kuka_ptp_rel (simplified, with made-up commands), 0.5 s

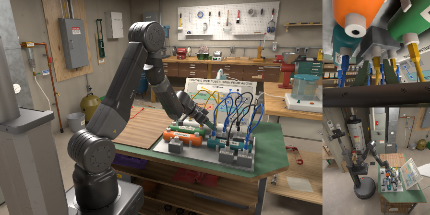R joints 21 44 102 -105 29 135, 593 -301 979, 38 -64 -66, 86 51 0, 27. Torso joints 496. Base. Camera -433 -467 1445, 86 37 -33, 39 -92 -2

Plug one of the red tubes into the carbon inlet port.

PTP_REL {A1 -8.56, A2 -7.58, A3 5.14, A4 20.89, A5 3.76, A6 -17.22}
GRIP(21.4)
